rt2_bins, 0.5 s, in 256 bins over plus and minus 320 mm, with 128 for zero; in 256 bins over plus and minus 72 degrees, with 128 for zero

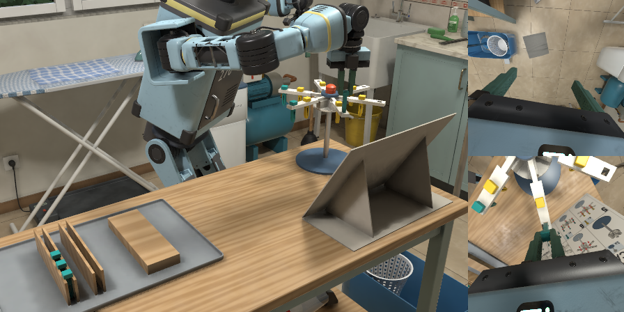R 521 -112 304, 1 1 -100, 86 51 1, 17. L 162 539 238, 0 0 -100, -77 64 0, 110. Base. Camera 856 -1549 770, -39 82 -42, 90 43 0

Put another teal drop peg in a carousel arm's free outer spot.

0 128 128 122 128 128 128 233 128 128 128 128 128 128 0 128 128 128
